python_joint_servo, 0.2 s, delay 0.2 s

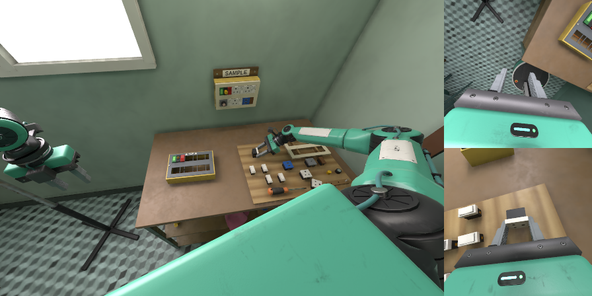R joints 48 71 -80 78 139 -47 -97, 549 -454 36, 25 67 -70, 93 -36 -1, 43. L joints 88 59 -81 119 93 -97 59, 497 277 317, 0 1 -100, -1 -100 -1, 48. Torso joints 704. Base. Head -24 49. Camera 126 -33 713, 60 -27 -75, -41 -91 0
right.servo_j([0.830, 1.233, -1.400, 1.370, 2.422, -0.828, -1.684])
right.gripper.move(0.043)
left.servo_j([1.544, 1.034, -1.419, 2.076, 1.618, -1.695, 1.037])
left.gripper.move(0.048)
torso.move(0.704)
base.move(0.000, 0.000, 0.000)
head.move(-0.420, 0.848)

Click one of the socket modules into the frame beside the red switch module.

right.servo_j([0.901, 1.255, -1.455, 1.425, 2.322, -0.805, -1.571])
right.gripper.move(0.033)
head.move(-0.418, 0.849)
